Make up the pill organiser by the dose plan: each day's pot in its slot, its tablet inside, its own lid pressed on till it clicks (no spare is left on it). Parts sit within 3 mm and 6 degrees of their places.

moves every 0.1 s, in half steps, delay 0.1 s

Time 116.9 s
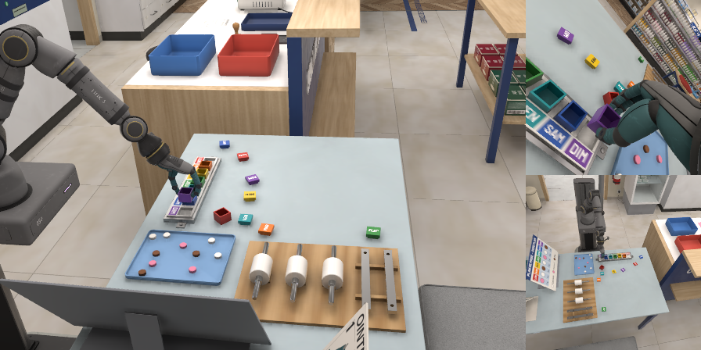C531 R440691549500600501599500485029t512519604i517560605m503561605e359589554

hold
hold
hold
R500500500
R500504500
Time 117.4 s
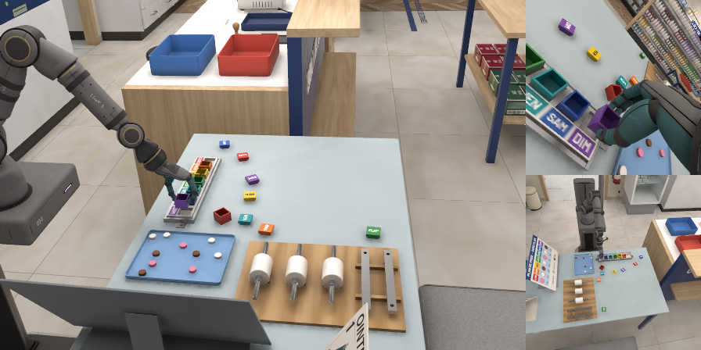C531 R439693548500600500599500485029t512519604i518560605m503561605e360589554

R503508500500502500500
R503512500
R503512500500504500500
R501514501
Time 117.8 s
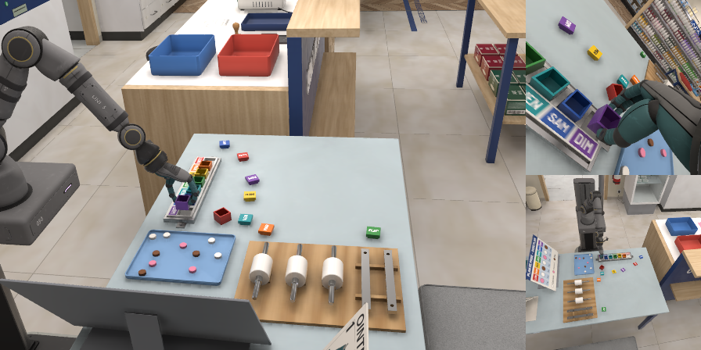C531 R440695549500600500599500484029t512519604i518560605m503561605e361590556

R503514500
R503514500500502500500t502516497
R501512499
R499514499
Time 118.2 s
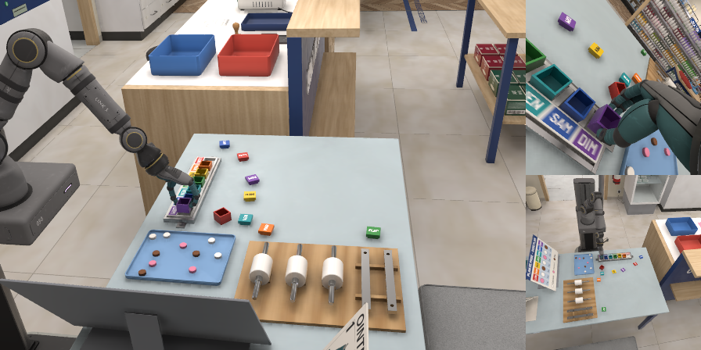C531 R440697549500600500598500482029t512519604i518560605m503561605e362592558

R499514499
R499514499
R500514500
R501510499
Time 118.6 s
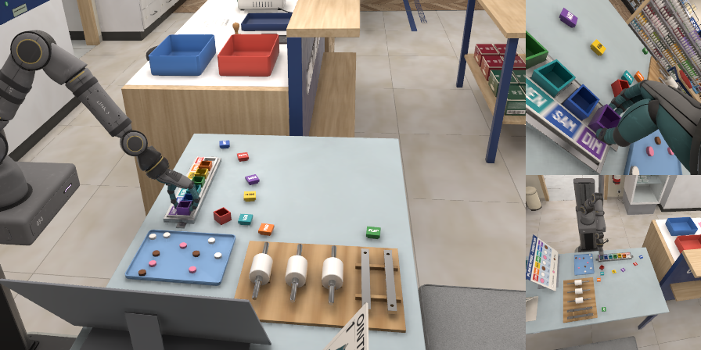C531 R440700549500600500598500482029t512519605i518560605m503561605e364593559

hold
hold
Rt503516496
hold
Ri500491498
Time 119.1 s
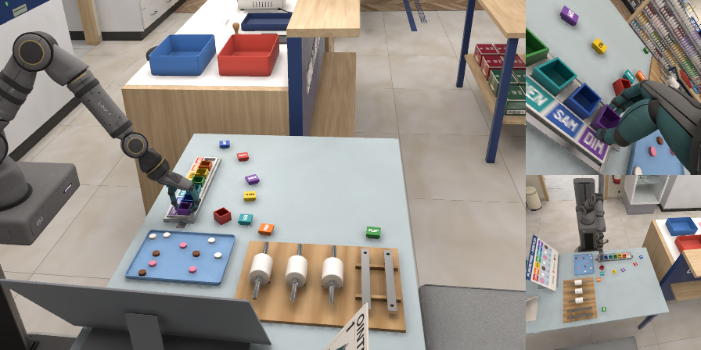C531 R440700549500600500598500482029t512519605i518560605m503561605e364593559

Rt501508498i500495499m500498499
Rt499500500i499500500m500501500
Rt499499500i500501500
Rt500498500i500502500m500502500
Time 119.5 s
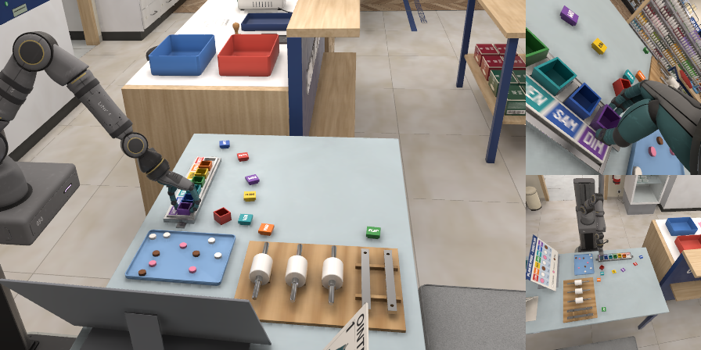C531 R440700549500600500598500482032t512517605i517561605m503562605e364593559

R499500499t500498500i500502500m500502500
Rt500497500i500503500m500504500
Rt500496500i500504500
hold
Rt501498500
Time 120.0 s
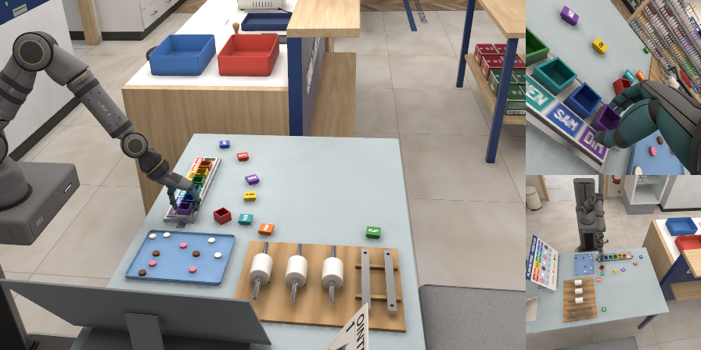C531 R440701549500600500598500482039t512514605i518565605m503566605e364593559

Rt501500500i501500500
R501482499t501495500i500505500m500505500
R503454497t500494500i500506500m500506500
R514436495500508500500
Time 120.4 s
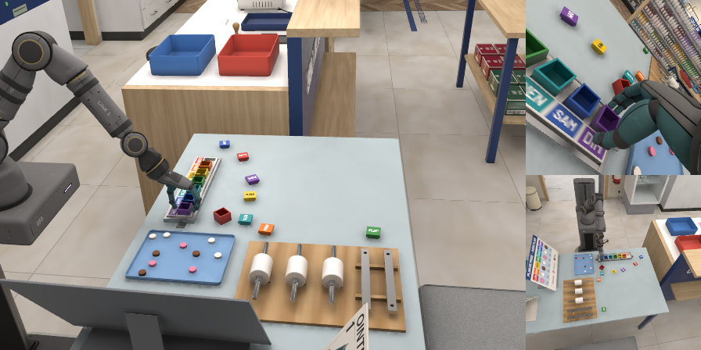C531 R440698549500600500598500482047t513510605i518569605m503570605e363592558

R530436491500524500500t500497500
R551452488500542500500
R571468486500558500500
R584480482499566499500
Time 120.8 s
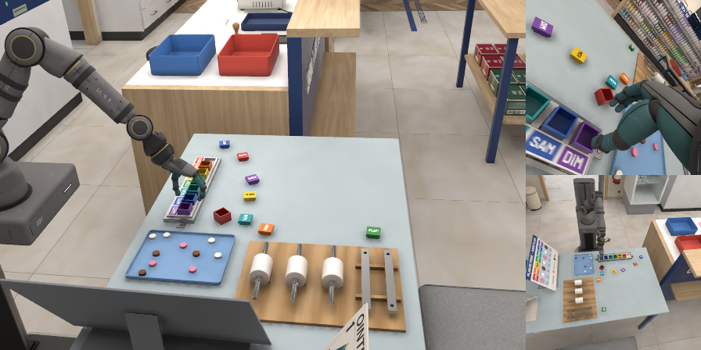C531 R448688547499600500592501462052t512507605i518572605m503572605e362593562

R589484481499570499500
R584488482499566499500
R574490483499560499500
R551494488499542499500
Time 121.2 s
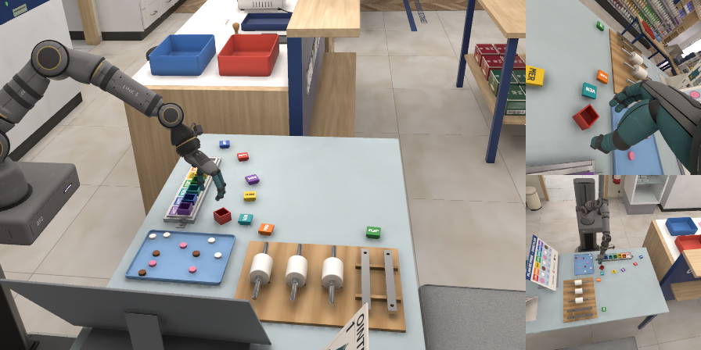C531 R461686544500600500572500431052t512507605i518572605m503572605e369603568

R527496494499522499500
hold
R501498499501502499500
hold
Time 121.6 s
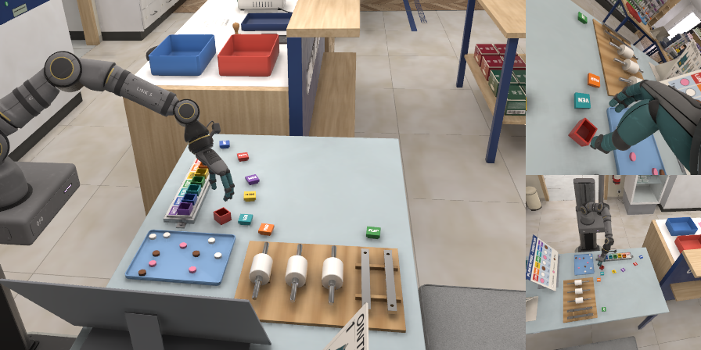C531 R466685543500600500562500421052t512507605i518572605m503572605e374611569

hold
R500516497
R499540496500502500500i500499500m500499500
R496562496t500502500i500498500
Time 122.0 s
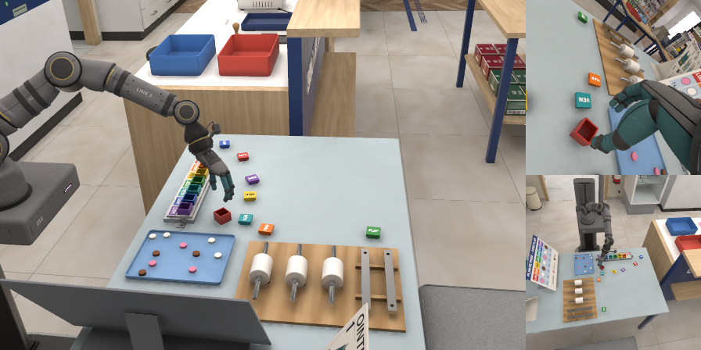C531 R466688543500600500561500421052t512507605i518572605m503572605e375612569

R497572497t501508500i500495500m500497500
R497566497t500501500i500499500m500499500
R500556497t500507500i500495500m500497500
R500536497t500498500i500501500m500499500
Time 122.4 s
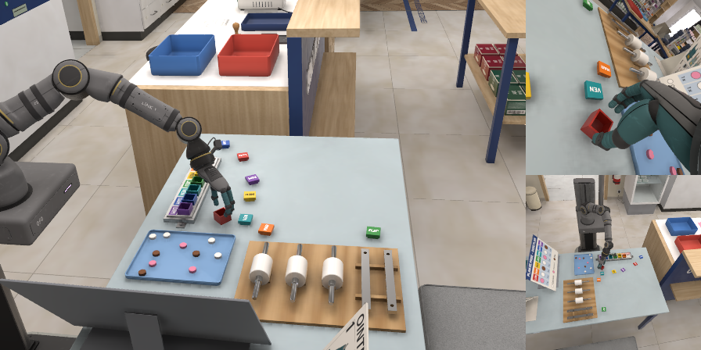C531 R466700543500600500561500421046t513511605i518568605m503570605e378618570

R499518499
hold
Rt500500499i500499500m500499500
Rt500506500i500493500m500494500
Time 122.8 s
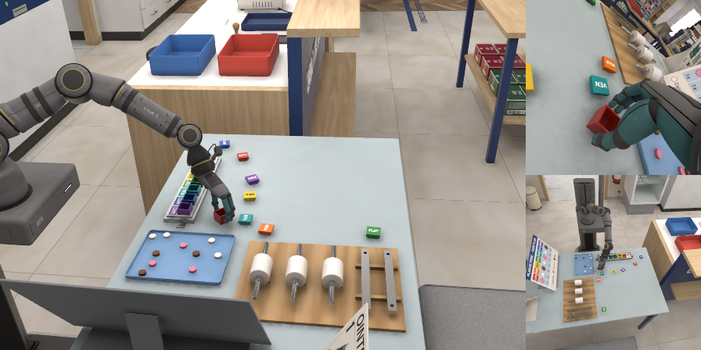C531 R465702543500600500561500421046t513510605i518569605m503569605e378619571

Rt500508500i500492500m500492500
Rt500505500i500497500m500498500
Rt500501500i500498500m500498500
Rt500504500i500495500m500495500
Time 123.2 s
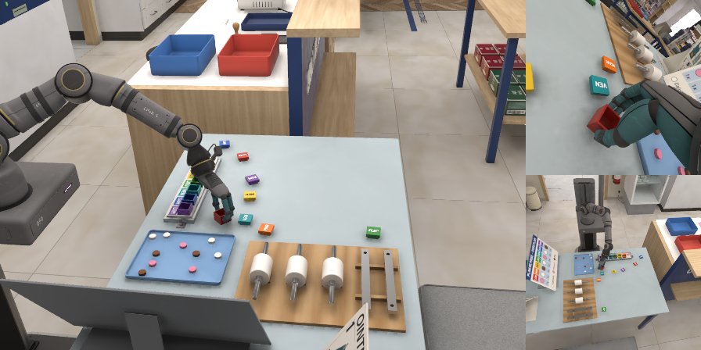C531 R465702543500600500561500421035t513516605i518563605m503564605e378619571

Ri500495500m500495500
Rt500505500m500496500
Rt500505499m500499499
Rt501511498i500494499m500497499
Rt501517495i500490497m500495498
Rt501516496
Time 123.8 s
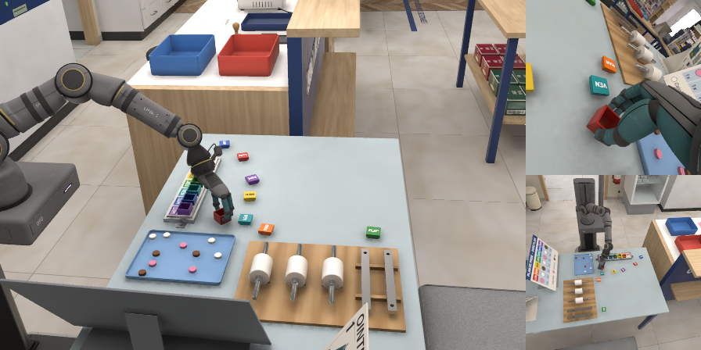C531 R465702543500600500561500421030t513518605i518560606m503561605e378619571

Rt501517496i499488497m500493498
hold
hold
hold
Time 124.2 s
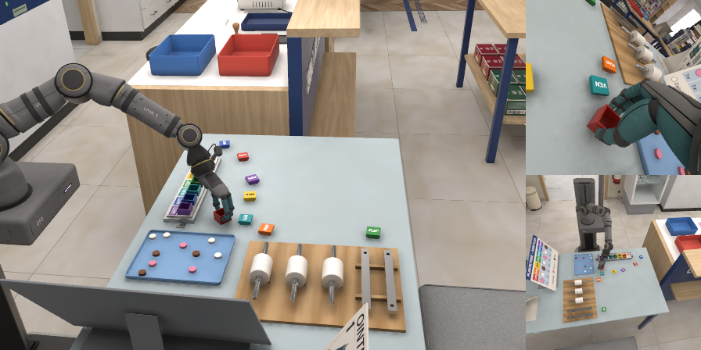C531 R465702543500600500561500421029t513518604i517559605m503560605e378619571

R500466500
R500432506500498500500
R492414532500490500500
R484422566500480500500
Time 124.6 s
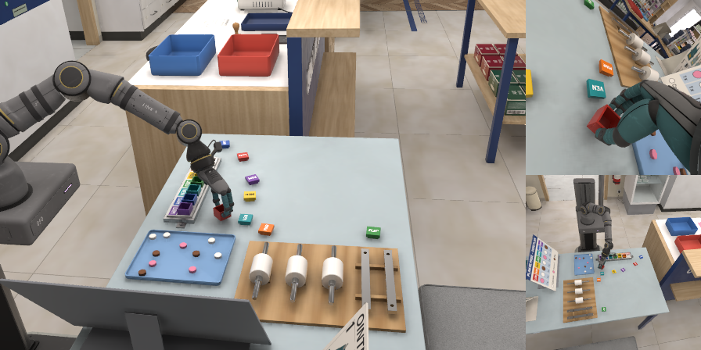C531 R465696544500600500562500421029t513518604i517559605m503560605e375614571

R477448600500470500500
R474474619500464500500
R472492629501460501500
R470498633501460501500
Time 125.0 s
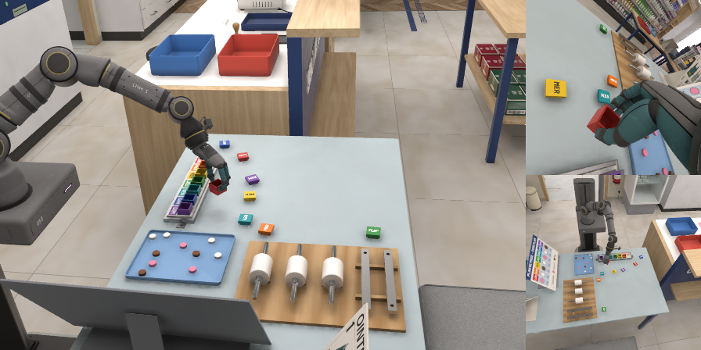C531 R462687561501600500575500434029t513518604i517559605m503560605e368607576

R470500633500460500500
R469500632500460500500
R469500632500460500500
R472500632501460501500
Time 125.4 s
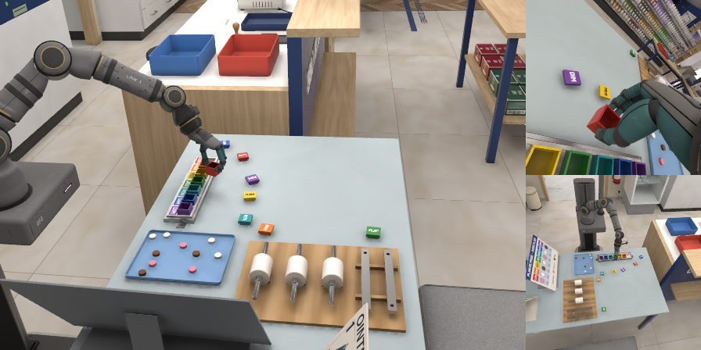C531 R457687585500600500589500454029t513518604i517559605m503560605e362606581

R470500630501454501500
R474504625500452500500
R476522604500464500500
R481538580
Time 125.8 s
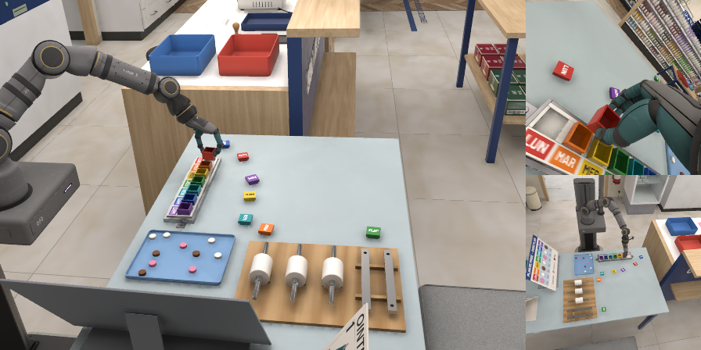C531 R452688608500600500598500480029t513518604i517559605m503560605e360608584

R490534548
R496518520503498500500
hold
hold
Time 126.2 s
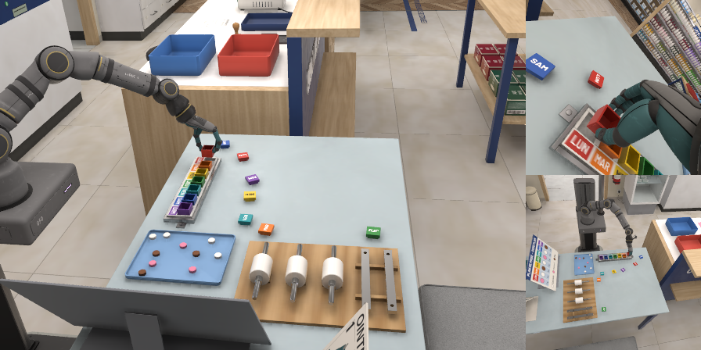C531 R450693617500600500599500485029t513518604i517559605m503560605e360612587

hold
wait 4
R500502497
R500506497
R501510499
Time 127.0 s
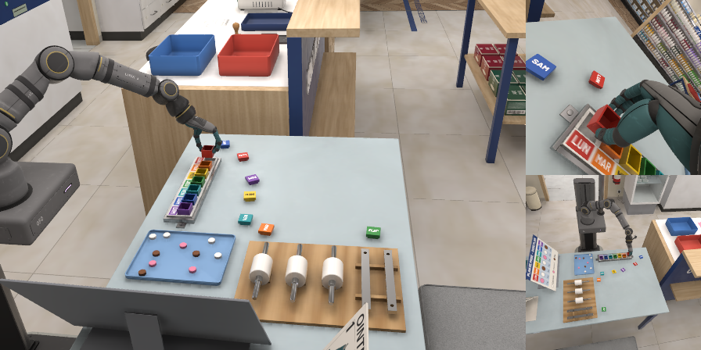C531 R450693617500600500599500485029t513518604i517559605m503560605e360612587

R500512500
R500512500500498500500t500517496
R500512500
R500512497
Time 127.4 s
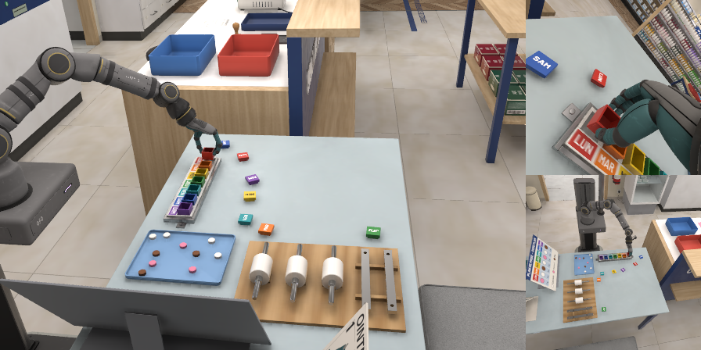C531 R450695617500600500599500486029t513518604i517559605m503560605e361613587

R501514499
R500514497
R500512500
R499512499
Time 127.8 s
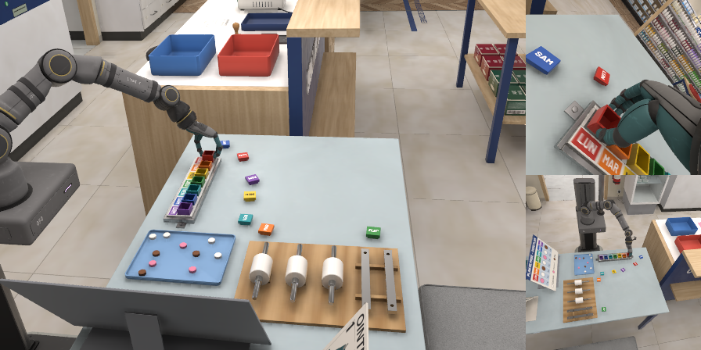C531 R450698617500600500599500486029t512518604i517559605m503560605e361614588

R499512499
R500514497
hold
hold
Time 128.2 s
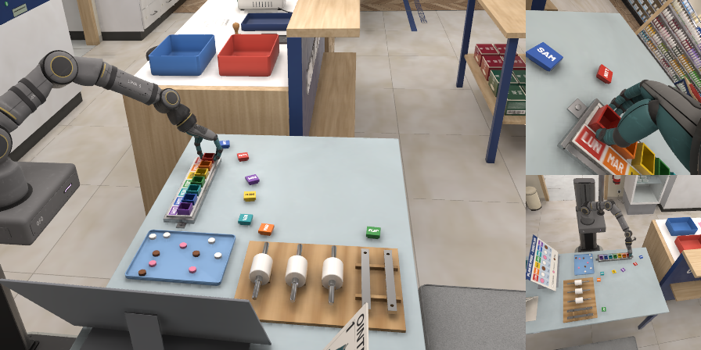C531 R450700617500600500599500486029t512518604i517559605m503560605e362616588

hold
Rt501512497i500492498m501496499
Rt500504500i500498500m500499500
Rt500499500i500501500m500501500
Rt500499500i500502500m500502500
Rt500499500i500502500m500502500
Rt500498500i500502500m500503500
Rt500495500i500505500m500505500
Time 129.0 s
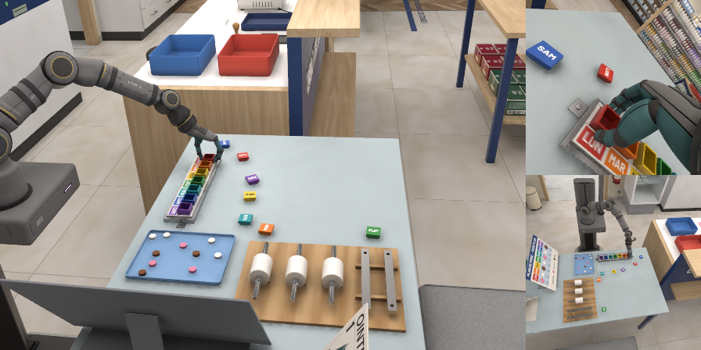C531 R450701617500600500599500486034t512515605i518562605m503562605e362616588

Rt500496500m500504500
Rt500498500
hold
R500494497
R500474497
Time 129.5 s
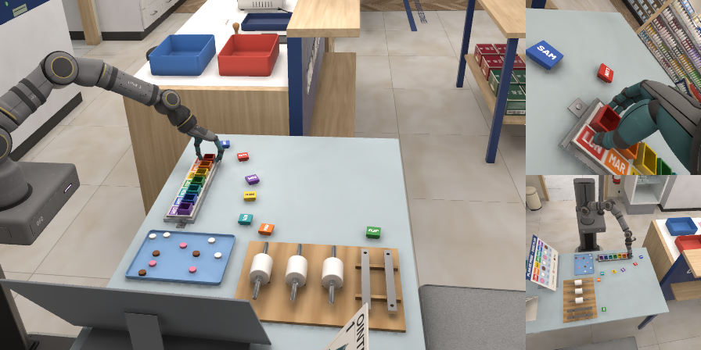C531 R450701617500600500599500486041t512512605i518566605m503566605e362616588

R500452497
R500434500
R500434500
R500454500
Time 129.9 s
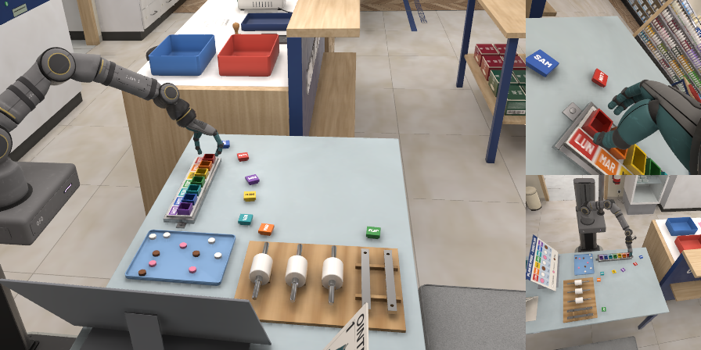C531 R450692617500600500599500486041t512512605i518566605m503566605e360611586

R500476497
hold
R500498497
hold
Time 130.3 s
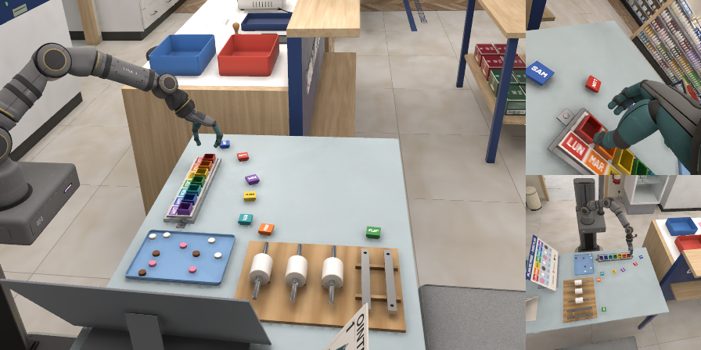C531 R450688617500600500599500486041t512512605i518566605m503566605e360609585

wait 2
Rt501499500i500502500m500499499
Rt500494501i499508501m501489494
Rt500486501i497516501m501476481
Rt500481499i496519499m502473465
Rt500483497i496514497m501482468
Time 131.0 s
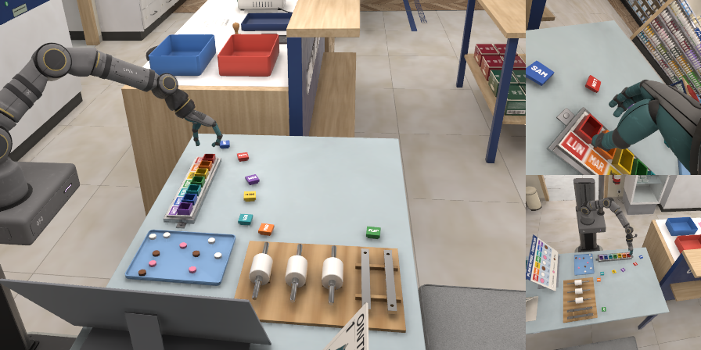C531 R450688617500600500599500486048t512503606i516578607m504549594e360609585

Rt501489498m501492479
Ri499503499m500498492
Rm500499495
Rm500500496
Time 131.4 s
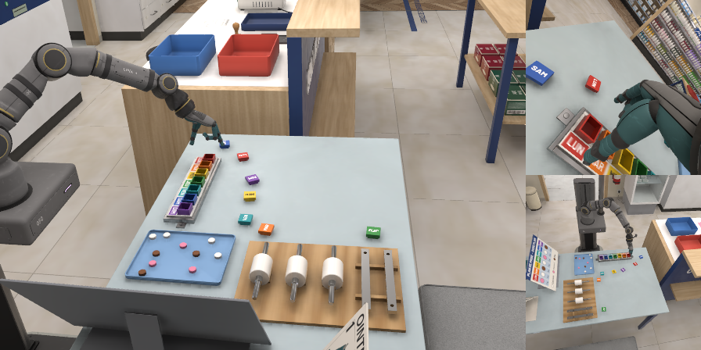C531 R450688617500600500599500486059t513489603i513586605m505536566e360609585

hold
Rt500503501i500499500
R508492479500502500500t500509500i500494501
R522482450500506500500t500513496i500489497
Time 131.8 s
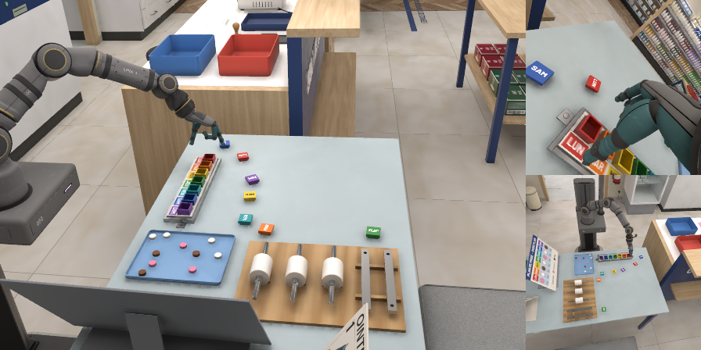C531 R450688616500600500599500486056t513492604i513586605m505536563e360609585

R537472417500510500500t500514490i500486490
R545464396500512500500t500512487i500487487
R550462383500512500500t500511490i500490490
R550460378500512500500t500511494i501490495
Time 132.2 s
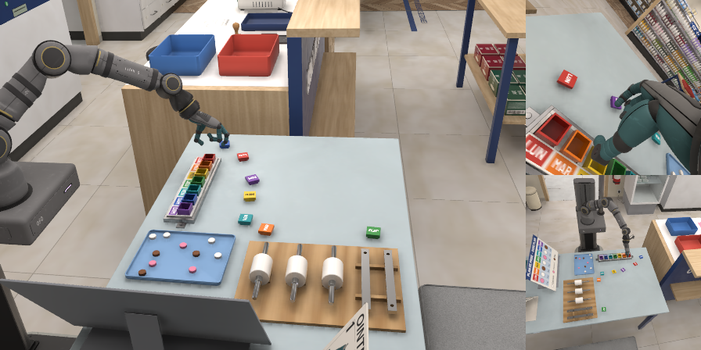C531 R457683600500600500598500479031t514509593i513569593m505536563e363605578

R549462376500514500500t499501500i500499500m500500499
R544466373500514500500t500506498i501494498m500500498
R538472370500514500500t500501499i500499499m500501500
R528478365500514500500t501504498i501494498m500500499
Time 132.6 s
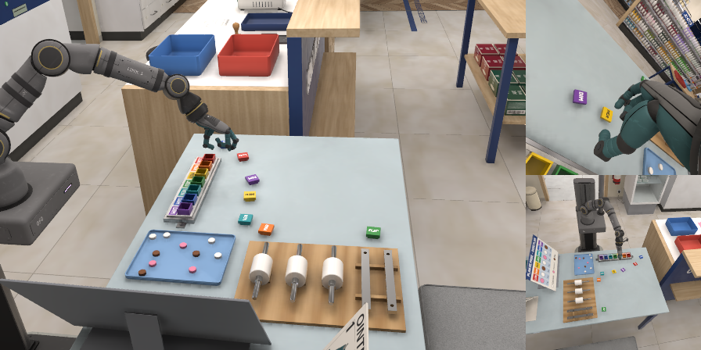C531 R465677578500600500596500472021t513516591i514563591m505536562e367602569

R521484364500516500500t500499500i500499500m500500501
R511490362500518500500t500499500i500498500
R504496363499518499500t500504499i500496499m500500499
R494504364499520499500t500500501i500499500m501500500
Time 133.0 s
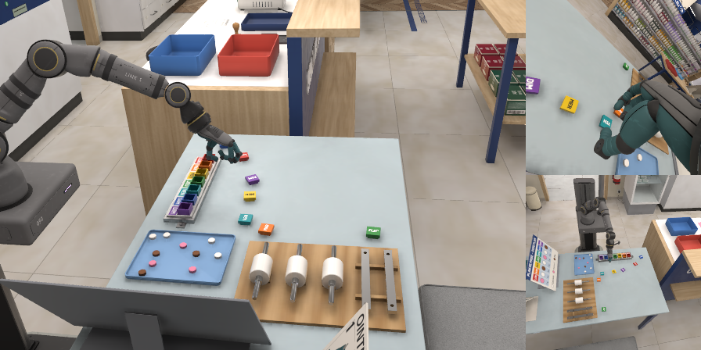C531 R468675554500600500592500462019t513516590i514560591m505536562e369599561

R486512364500520500500t500501501i499502501
R477518363500520500500t500499501i499503501m500500501
R470522367500520500500
R464526370500520500500i500501500
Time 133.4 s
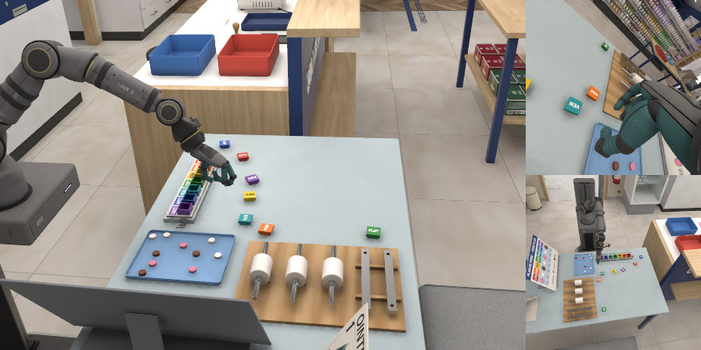C531 R464678530500600500587500451019t513517591i514561591m505536562e370597553

R461528372499518501500
R460532371499518501500
R460534371500520500500
R460536374500522500500
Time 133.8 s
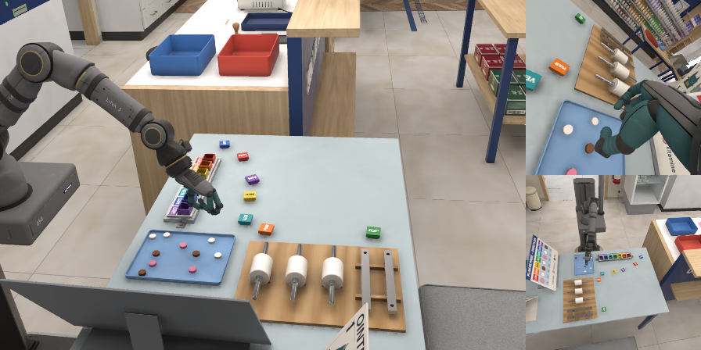C531 R457683507500600500581500441020t513517591i514562591m505536562e371597545

R465548391500518500500
R474562418
R484556450
R492534477
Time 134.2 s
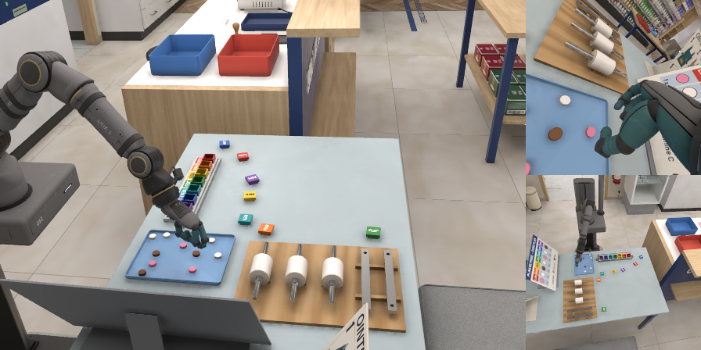C531 R452693491500600500576500435020t513517591i514562591m505536562e375600538

hold
hold
hold
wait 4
R497520500500502500500
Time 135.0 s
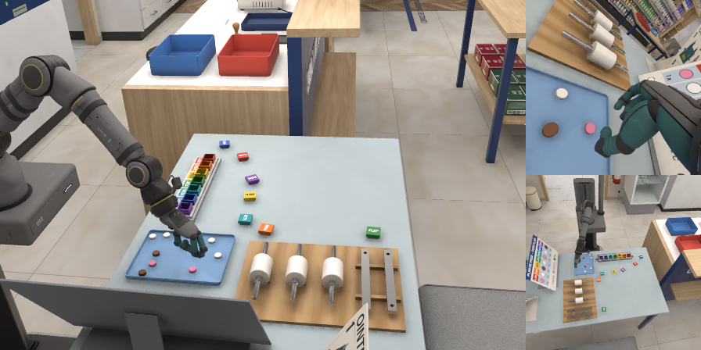C531 R452694491500600500576500435020t513517591i514562591m505536562e375601537

R497542500t500503500i500497500
R497558500t500503499i500498499
R499560499i500498500
R499552499i500499500
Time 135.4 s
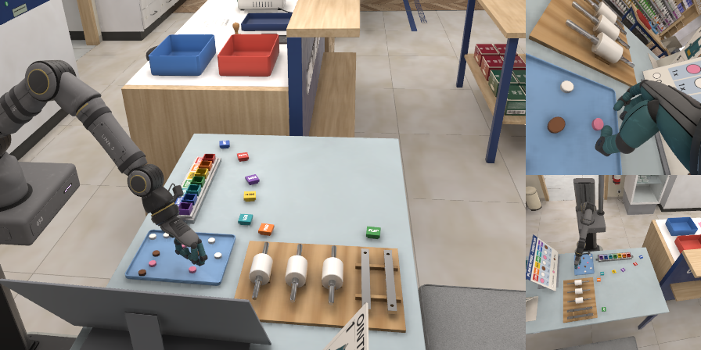C531 R451703491500600500575500434016t513519590i514560591m505536562e378606537

R499540499t501503499i501497499m500500498
R500524500t500499500i500499500m501500500
Rt501499501m500500501
Rt500499501m500500501
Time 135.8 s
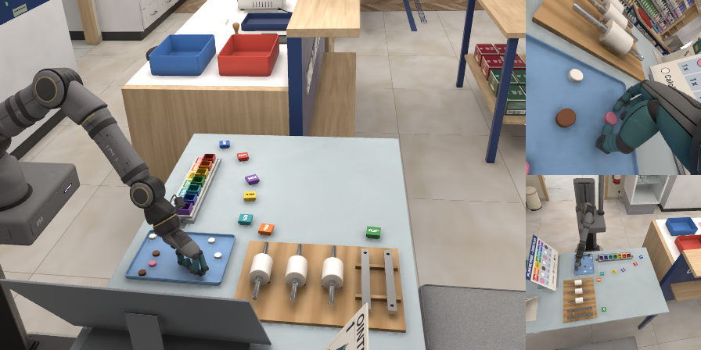C531 R451708491500600500575500434015t514520590i514558591m506536562e381609537

Rt500502501i500498501
Rt500505500i500496501
hold
Rt501504500i501495500
Ri501495500
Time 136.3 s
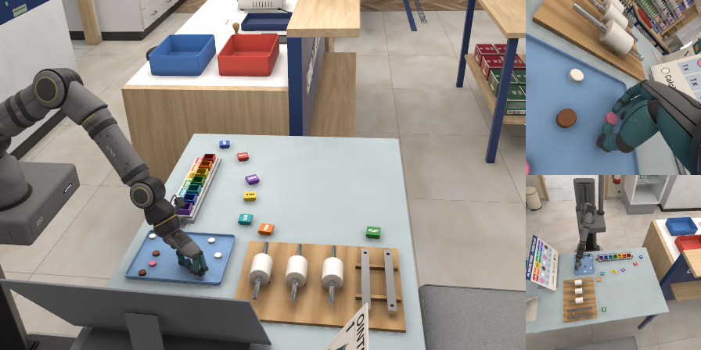C531 R451708491500600500575500434010t514523591i514556592m505536562e380609537

Ri501495500
Rt500498500i500499500
Rt500500499i500498499m500500499
Rt500504498i500496498m500500497
Rt500506497i501496497
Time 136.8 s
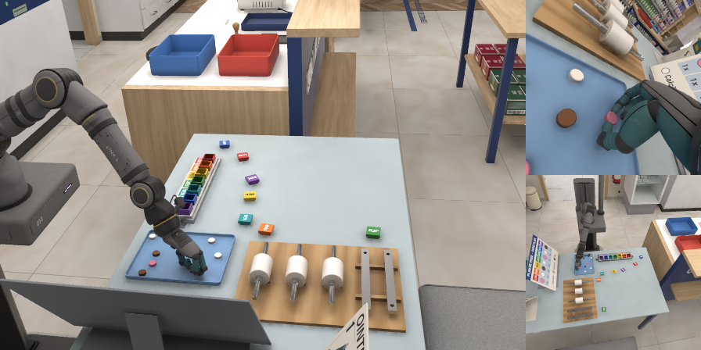C531 R451708491500600500575500434008t515523591i515552592m505536562e380609537

Ri501496498m500500497
Rt500506498i501494498m500500497
hold
Rm500500497
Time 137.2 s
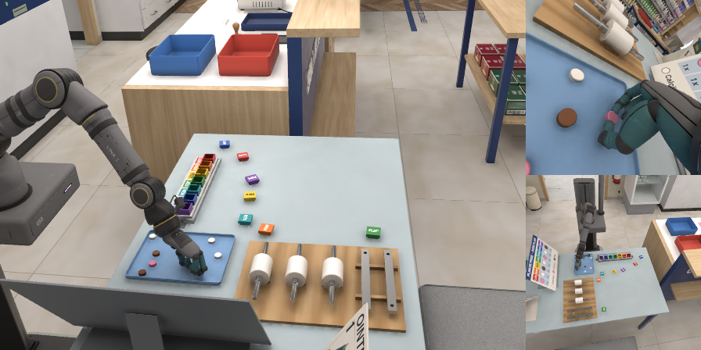C531 R451708491500600500575500434006t514525590i515551591m505537558e380609537

hold
hold
R499468499m500500498
R499436501
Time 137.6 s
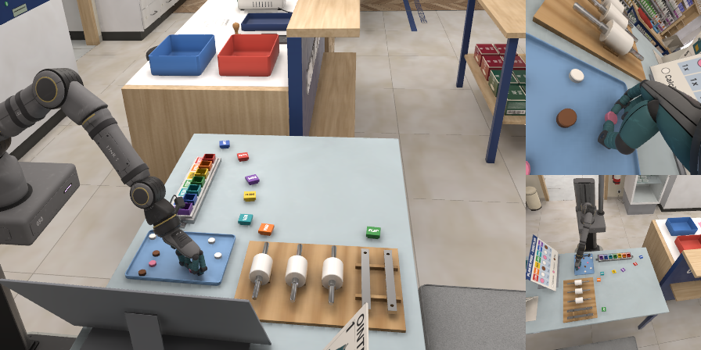C531 R451707491500600500575500434006t514525590i515551592m505537555e380608537

R499410520500496500500
R498410542500490500500m500501498
R498436578500480500500
R498468605500474500500
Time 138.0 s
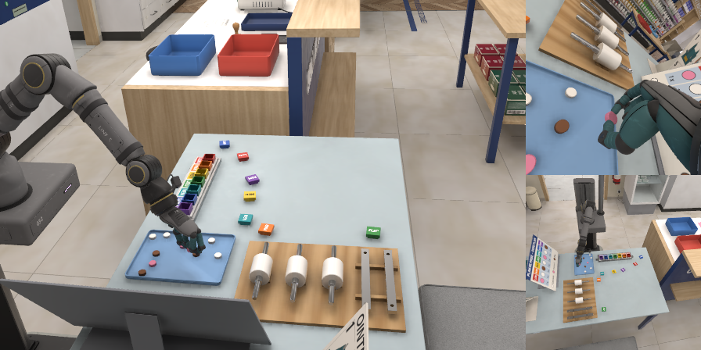C531 R451692497501600500579499439006t514525590i515551592m505537553e373599541

R499490623501468501500
R499498629501468501500
R497498630500466500500
R497500630500468500500
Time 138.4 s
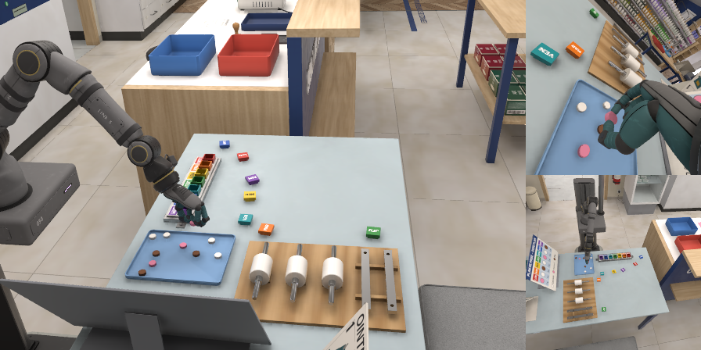C531 R451691520500600500589500455006t514525590i515551592m505538553e369595548

R497500630500468500500
R499500629501468501500
R499500629501468501500
R497500627501466501500
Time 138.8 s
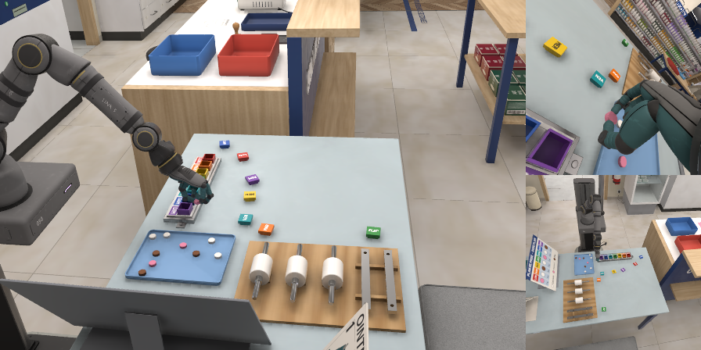C531 R451691543500600500596500474006t514525590i515551592m505538553e366594555

R497500627500466500500
R496498629500468500500
R497500630500468500500
R496500629503468500500
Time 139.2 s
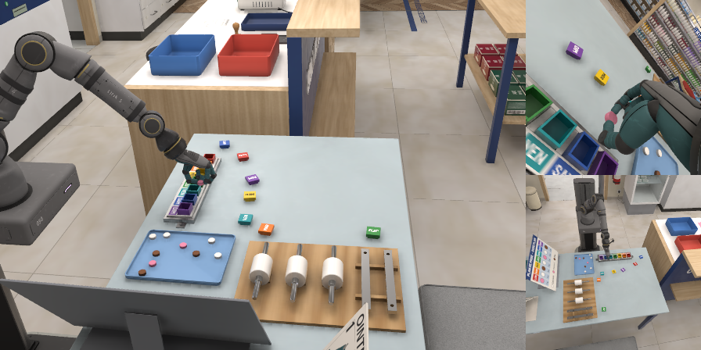C531 R451691566500600499600500493006t514525590i515551592m505538553e364594561

R499500629503468500500
R497498627501468499500
R497498627500468500500
R497498627500466500500
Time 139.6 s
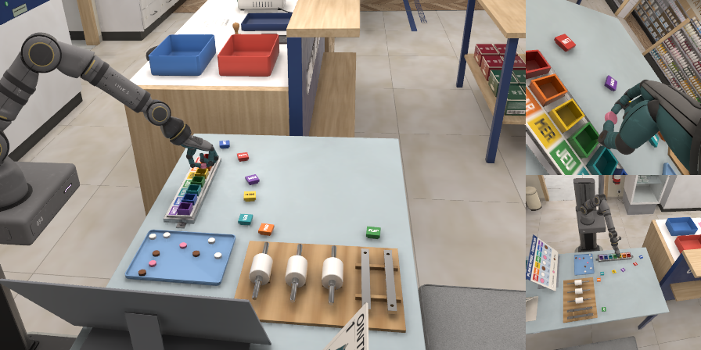C531 R450691586500600500599500511006t514525590i515551592m505538553e364596565

R498502624500462500500
R499506620501460499500
R499520602503470500500
R498534578
